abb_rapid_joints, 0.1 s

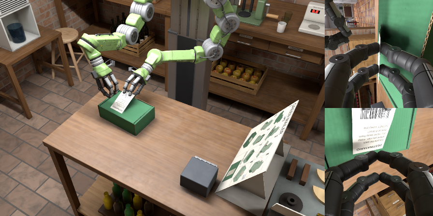R joints -2 10 43 61 78 -132 -27, 586 -57 169, 10 49 -87, 2 87 49, 0, tips 18 -8 146, 18 5 146, -18 7 146, -18 -7 146. L joints -49 -31 39 86 -43 -59 81, 500 -29 122, 93 -7 -35, -35 2 -94, 0, tips 19 6 146, 18 -5 147, -18 -5 147, -18 6 147. Torso joints 764. Base. Camera 1394 730 1071, -63 -39 -67, -52 85 -1
T_ROB_R: MoveAbsJ [-2.2,10.5,42.8,61.4,78.1,-131.7,-26.9], vmax, fine, tool0;
T_ROB_R: g_MoveTo 0.0;
T_ROB_R: Set_thumb [18.4,-8.4,145.6];
T_ROB_R: Set_index [18.4,4.7,145.9];
T_ROB_R: Set_middle [-18.4,6.7,145.6];
T_ROB_R: Set_ring [-18.4,-6.7,145.5];
T_ROB_L: MoveAbsJ [-48.7,-31.3,39.4,86.2,-42.8,-58.8,81.3], vmax, fine, tool0;
T_ROB_L: g_MoveTo 0.0;
T_ROB_L: Set_thumb [18.7,6.3,146.0];
T_ROB_L: Set_index [18.4,-5.1,146.5];
T_ROB_L: Set_middle [-18.4,-5.4,146.6];
T_ROB_L: Set_ring [-18.4,5.8,146.5];
Set_torso [763.9];
Set_base [0.0,0.0,0.0];

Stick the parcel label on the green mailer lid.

T_ROB_R: MoveAbsJ [-4.2,10.6,37.9,62.4,72.7,-124.4,-31.8], vmax, fine, tool0;
T_ROB_R: g_MoveTo 0.1;
T_ROB_R: Set_thumb [18.4,-6.2,145.1];
T_ROB_R: Set_index [18.4,1.4,144.6];
T_ROB_R: Set_middle [-18.4,3.8,144.5];
T_ROB_R: Set_ring [-18.4,-4.7,144.8];
T_ROB_L: MoveAbsJ [-47.3,-32.0,43.6,85.6,-30.9,-63.7,74.1], vmax, fine, tool0;
T_ROB_L: Set_thumb [18.7,-3.4,141.5];
T_ROB_L: Set_index [18.4,11.4,138.0];
T_ROB_L: Set_middle [-18.4,11.8,138.1];
T_ROB_L: Set_ring [-18.4,-11.0,138.1];
Set_base [0.1,0.1,0.0];
